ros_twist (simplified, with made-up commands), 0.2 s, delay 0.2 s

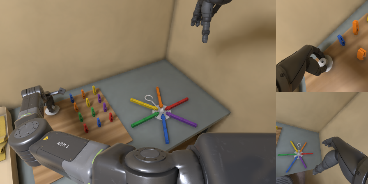R 435 45 505, -1 0 -100, 100 0 -1, 96, tips 15 -12 123, 21 106 124, 4 106 125, -13 107 122, -28 104 102. L 508 671 37, 0 0 -100, -93 -37 0, 26, tips 15 -27 124, 24 -67 125, 6 -68 125, -10 -40 61, -21 -40 55. Base. Camera -97 260 741, 72 -4 -69, -2 -100 4

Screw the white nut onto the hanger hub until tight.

right_twist: {linear: {x: 0.000, y: 0.000, z: 0.000}, angular: {x: 0.00, y: 0.00, z: 0.00}}
right_gripper: {position: 0.096}
right_thumb: {thumb_x: 0.000, thumb_y: 0.000, thumb_z: 0.000}
right_index: {index_x: 0.000, index_y: 0.000, index_z: 0.000}
right_middle: {middle_x: 0.000, middle_y: 0.000, middle_z: 0.000}
right_ring: {ring_x: 0.000, ring_y: 0.000, ring_z: 0.000}
right_little: {little_x: 0.000, little_y: 0.000, little_z: 0.000}
left_twist: {linear: {x: 0.002, y: -0.208, z: 0.130}, angular: {x: 0.00, y: 0.00, z: 0.00}}
left_gripper: {position: 0.011}
left_thumb: {thumb_x: 0.000, thumb_y: 0.000, thumb_z: 0.000}
left_index: {index_x: 0.000, index_y: 0.000, index_z: 0.000}
left_middle: {middle_x: 0.000, middle_y: 0.000, middle_z: 0.000}
left_ring: {ring_x: 0.000, ring_y: 0.000, ring_z: 0.000}
left_little: {little_x: -0.002, little_y: -0.004, little_z: -0.005}
cmd_vel: {linear: {x: 0.000, y: 0.000}, angular: {z: 0.00}}
